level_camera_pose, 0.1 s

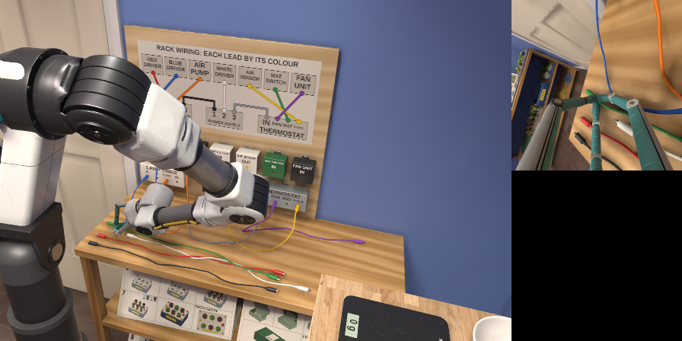R -419 861 1102, -59 67 45, 53 74 -40, 0, tips 0 -5 200, 5 3 202, -8 3 201. Base. Camera 1629, 2 50 87, 100 -4 0
R395715525441567545553574460000t500500500i500500500m500500500 B500500500

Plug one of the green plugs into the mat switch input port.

R396710525441567545553574460000t500507499i494496498m509497498
